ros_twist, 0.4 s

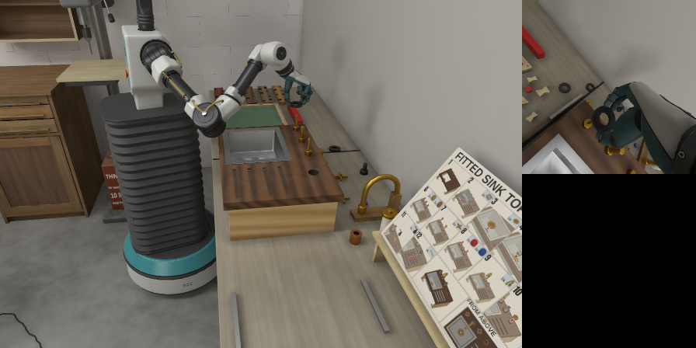R 486 -416 270, 1 -1 -100, 100 9 1, 45, tips 15 15 124, 24 75 125, 6 75 125, -10 42 56, -22 42 51. Base. Camera -120 -1604 786, 31 79 -54, 93 -36 1

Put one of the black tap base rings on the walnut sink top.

twist: {linear: {x: 0.000, y: -0.001, z: 0.000}, angular: {x: 0.00, y: 0.00, z: 0.00}}
gripper: {position: 0.031}
thumb: {thumb_x: 0.000, thumb_y: 0.000, thumb_z: 0.000}
index: {index_x: 0.000, index_y: 0.000, index_z: 0.000}
middle: {middle_x: 0.000, middle_y: 0.000, middle_z: 0.000}
ring: {ring_x: 0.000, ring_y: 0.000, ring_z: 0.000}
little: {little_x: 0.000, little_y: 0.000, little_z: 0.000}
cmd_vel: {linear: {x: 0.056, y: 0.066}, angular: {z: -0.125}}
